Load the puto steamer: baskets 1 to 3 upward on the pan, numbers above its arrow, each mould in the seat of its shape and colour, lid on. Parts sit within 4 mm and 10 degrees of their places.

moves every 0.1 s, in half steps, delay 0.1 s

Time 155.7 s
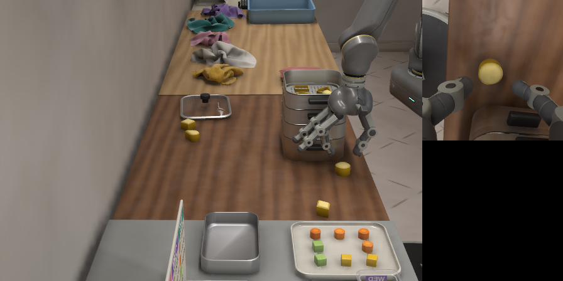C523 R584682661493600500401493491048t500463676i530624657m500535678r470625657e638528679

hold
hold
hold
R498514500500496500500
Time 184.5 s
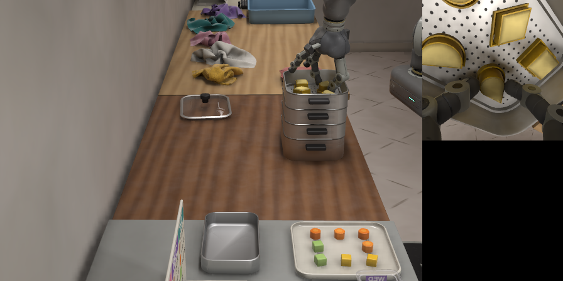C523 R579652716495597523441479578030t500472676i530610668m500525678r470610668e655522721

Rt500499500i500497502m500501500r500497502
R502502500t500498500m500502500
Rt500497500
R500500500t500498500
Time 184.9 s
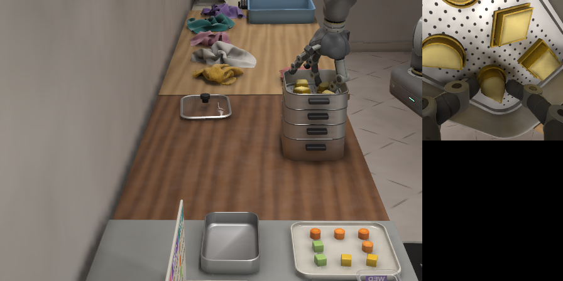C523 R579652716495597523441479578034t500470676i530607670m500528678r470607670e655521720

hold
R500496500
R498480501
R492458506t500497500i500503498m500504500r500503498
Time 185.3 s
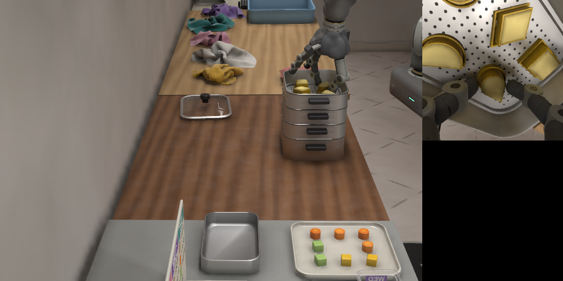C523 R579650716495597523441479578035t500469676i530607670m500528678r470607670e656522722

R476436521t500495500i500510493m500506500r500510493e523504532
R458424537498502500500i500513491r500513491e513504524
R436440554494502499500i500512491r500512491
R420468569495502497500i500508494r500507494
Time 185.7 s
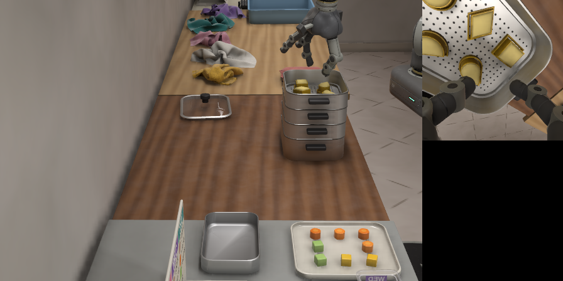C523 R567635726496598520442482579045t500465676i530621660m500533678r470621660e659522725

R420492569497502497500r500504496
R427506563498502501500i500503498r500503497
R432512560498502501500
R435518558498502501500
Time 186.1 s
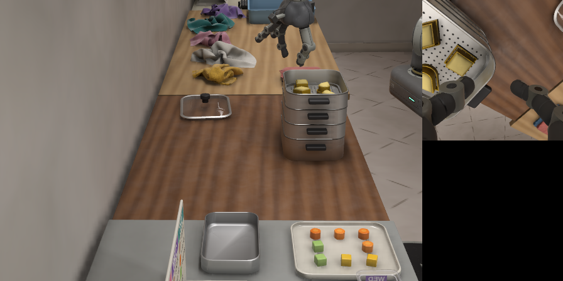C523 R553636739498598517442485580046t500465676i530624658m500533678r470624657e640522707

R433524558498502501500i500501499
R431530564496502501500i500502498
R424536568495502503500
R420542569495502503500
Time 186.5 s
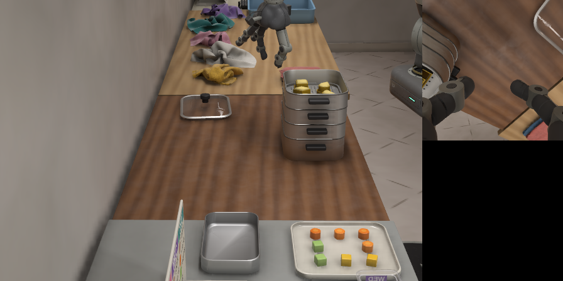C523 R537643752498599514444487582046t500465676i530623659m500533678r470624657e615530698

R419544571496502501500
R419548573496502501500
R419552571493502502500
R420554569495502503500
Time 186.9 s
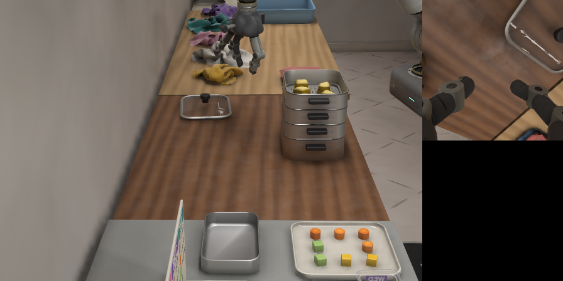C523 R517654770499600509445492583046t500465676i530623659m500533678r470624657e591545706

R422556570495502503500
R422558568495502503500
R422560570495502503500
R427558565495502503500
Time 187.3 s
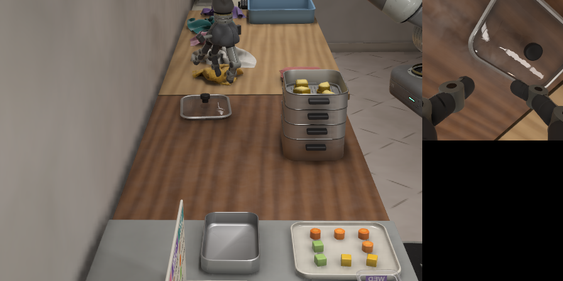C523 R502666784500600506446495584046t500465676i530623659m500533678r470624657e575565721

R435556556495502503500
R451544542
R469532526499502504500
R485516513
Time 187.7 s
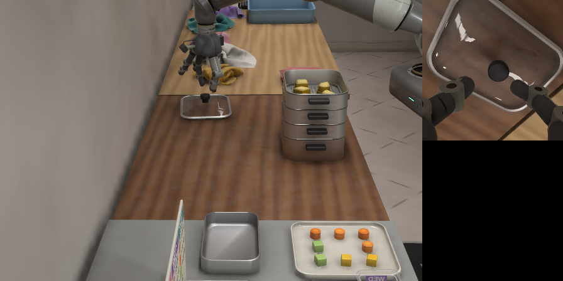C523 R491676793499600503446497584046t500465676i530623659m500533678r470624657e568582734

hold
R500500500
hold
hold
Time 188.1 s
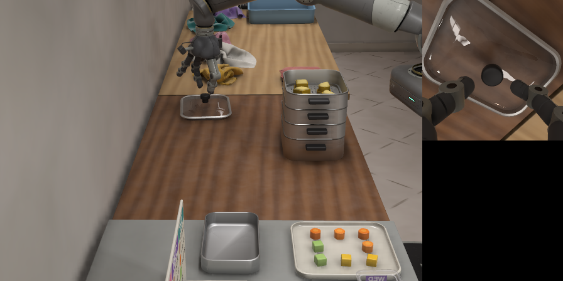C523 R490676794498600503447497585046t500465676i530623659m500533678r470624657e568583734

R498508500
R498522500t500501500i500502498m500499500
R498532500t500503499m500496499
R500534500t500507498i500499500m500488497r500496504
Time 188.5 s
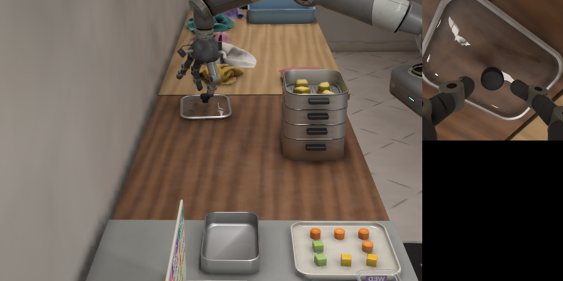C523 R490681794498600503447497585044t500465676i530622659m500532678r470624657e567585734

R500526500t500501500i500503498m500498500r500501500
R500518500t500506499i500502498m500492498r500497502
R500508500t500511498i500499500m500485496r500496504
R500502500t500514497i500494505m500481494r500492507
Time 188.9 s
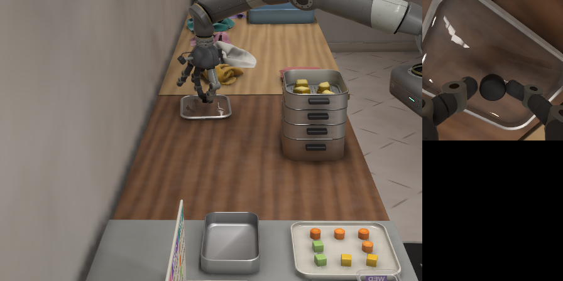C523 R490685794498600503447497585029t500471675i530619662m500523676r470619662e566587735

Rt500498501i500505496m500506502r500505496
Rt500500501i500509492m500500501
Rt500507498i500505496m500488497r500503497
Rt500514496i500498502m500477492r500496504
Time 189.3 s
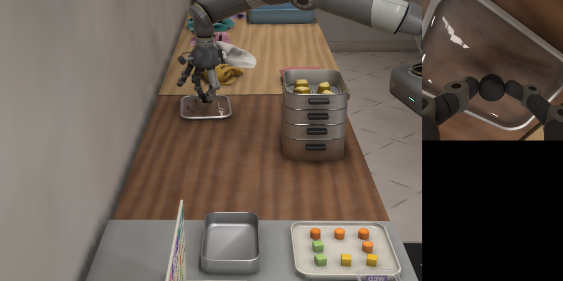C523 R490685794498600503447496585029t500472675i530620661m500524677r470622659e566587735

Rt500516495i500493505m500476491r500492506
Rt500517495i500492506m500476491r500492506
Ri500492506r500492506
Ri500492505r500492505
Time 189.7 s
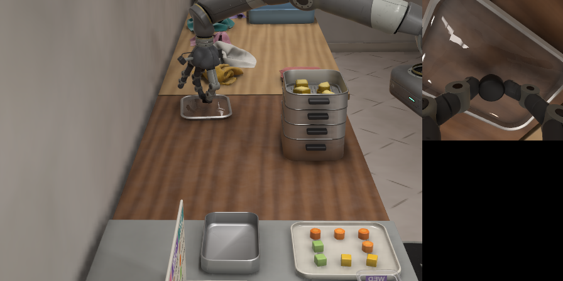C523 R490685794498600503447496585027t500473675i530612667m500523677r470613666e566587735

Ri500493504r500492505
Rm500475490r500492505
R500496500i500494503r500492505
R500480500i500493504r500492504
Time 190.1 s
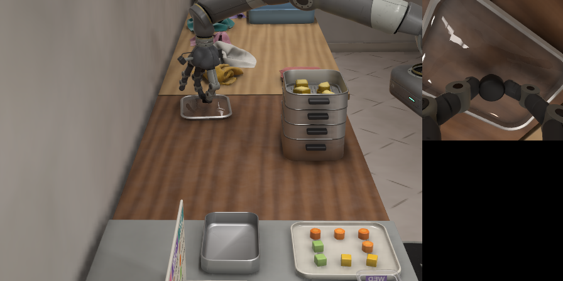C523 R490685794498600503447497585027t500473675i530603672m500523677r470602673e566587735

R503454497
R511422490i500495502r500496502
R519400480r500496502
R531396466500502498500e529424456
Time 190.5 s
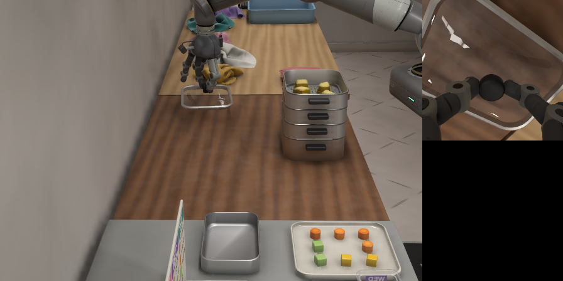C523 R492670791498600503447496585027t500473675i530597675m500523677r470597676e570577731

R544402455i500498501e534420444
R552412445
R558420438498502500500
R563428433
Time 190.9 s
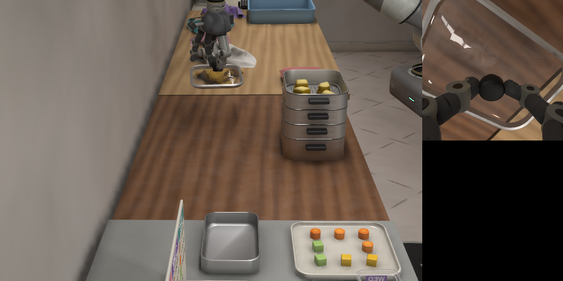C523 R503650780497600503448496585027t500473675i530595676m500523677r470595677e580557718

R568434430500502498500
R571442427
R572446425499502496500
R574452421499504496500
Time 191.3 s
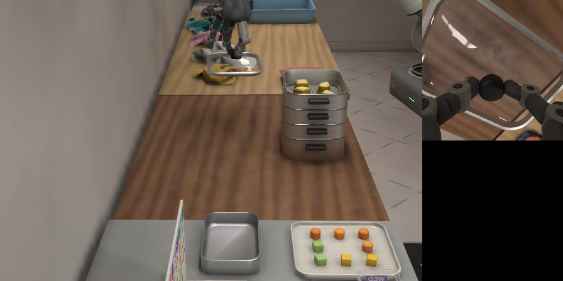C523 R518637764497600503449496586027t500473675i530595676m500523677r470595677e598540707

R576458422
R577462420499502498500
R577466420499502498500
R579472418
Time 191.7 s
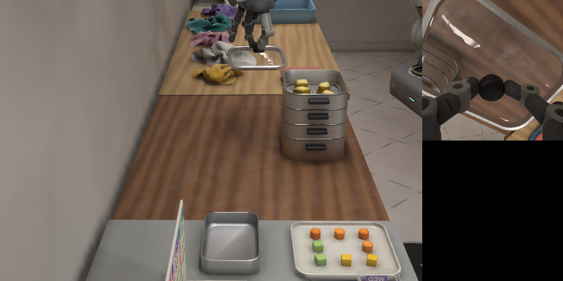C523 R537627744497600503451496587027t500473675i530595676m500523677r470595677e621528703

R580476416499502496500
R580480416
R580486416499502498500
R582494415499504498500
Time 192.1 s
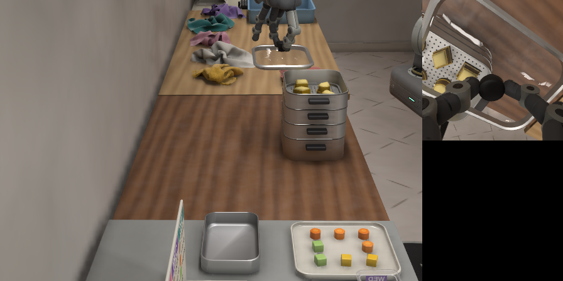C523 R555624725498600503453496588027t500473675i530595676m500523677r470595677e646522713

R579502418
R569516426500502498500
R556528439
R534532463
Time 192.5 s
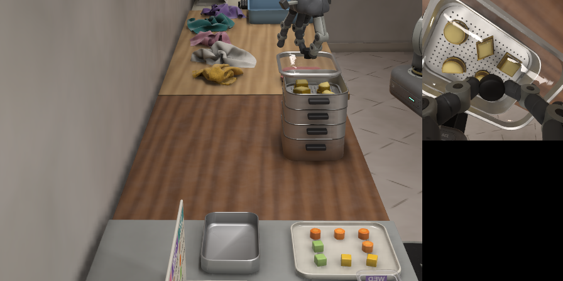C523 R568627712498600504454496589027t500473675i530595676m500523677r470595677e660522724

R514526485
R503514495
hold
hold
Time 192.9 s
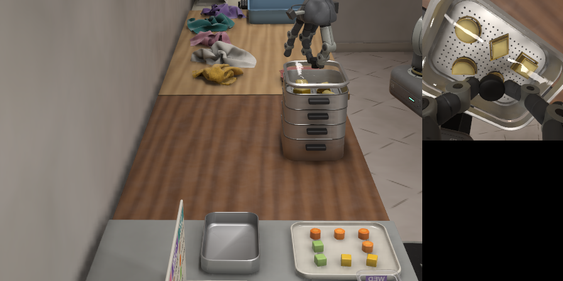C523 R570631709499600503454496589027t500473675i530595676m500523677r470595677e660522723

hold
R500506502498500500500
R501514502
R501518502
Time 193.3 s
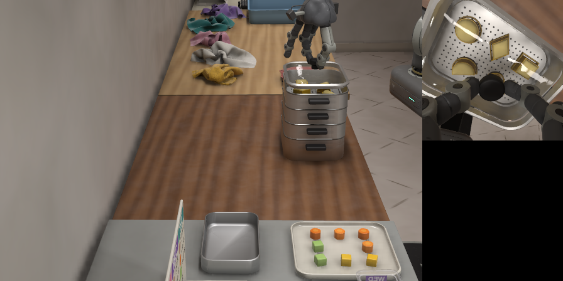C523 R570633710499600503454497589027t500473675i530595676m500523677r470595677e659522723

R500516500
R500512500500500502500
R500510500t500512496m500481493
R500506500t500504499m500493498
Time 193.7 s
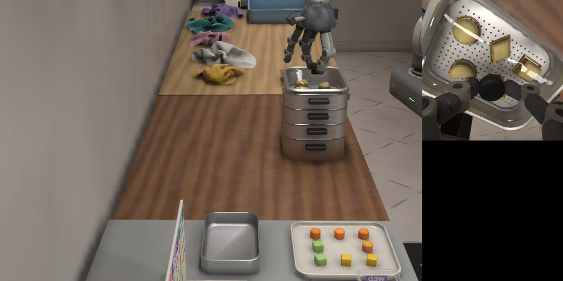C523 R570636710498600502454497589027t500473675i530595676m500523677r470595677e658522722

R500504500t500499500m500501500
Rt500498500m500502500
Rt500497500m500503500
Rt500496500m500504500
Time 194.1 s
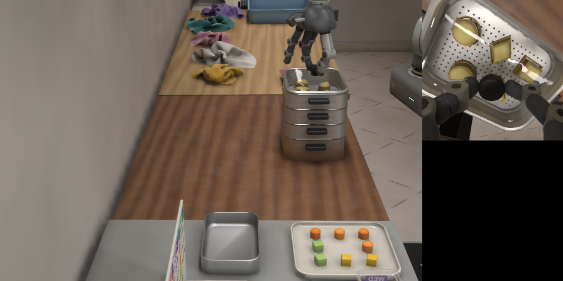C523 R570636710498600502454497589033t500470676i530595676m500526677r470595677e658522721

Rt500493500i500515492m500507500r500515492
Rt500496500i500519489r500522487
R500496500t500497500i500522486m500505500r500522486
R500484500i500515489r500515489
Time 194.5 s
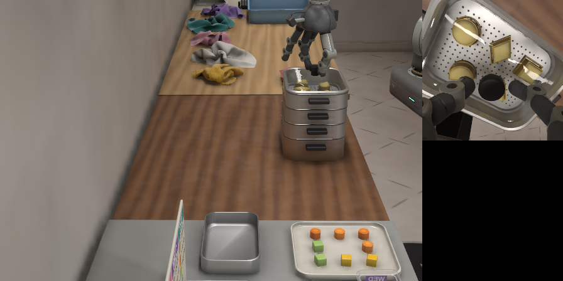C523 R570636710498600502454497589044t500465676i530613666m500532677r470614665e658522722

R500466500t500494500i500511492m500506501r500509492e514502520
R500440500t500486500i500506495m500514501r500506495e522504528
R500422500t500484500m500516500e526506527
R500416500e524506522
